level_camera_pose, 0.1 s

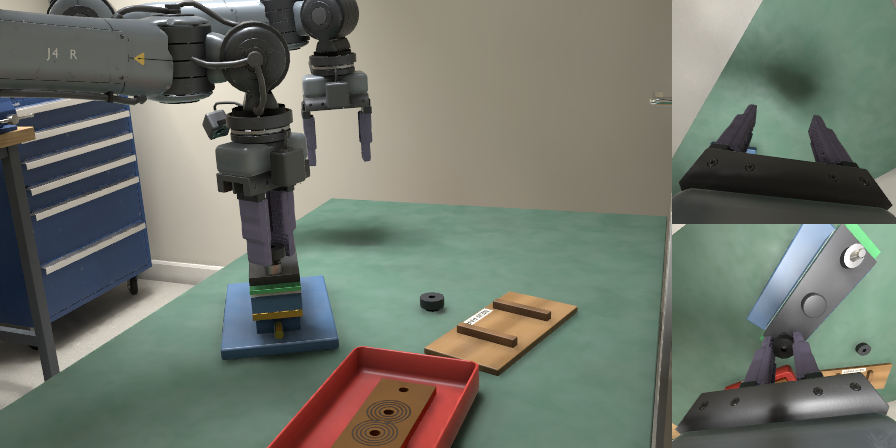R -88 263 788, 0 100 0, 62 0 79, 27. L -10 234 1139, 0 100 1, 99 0 10, 72. Base. Camera 1237, -2 29 96, 100 6 0
R478566447500600500562500579027 L498559535500600501599500510072 B500500500

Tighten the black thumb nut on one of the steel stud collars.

R478566447500600500589500545000 L497559535500600500599500510072
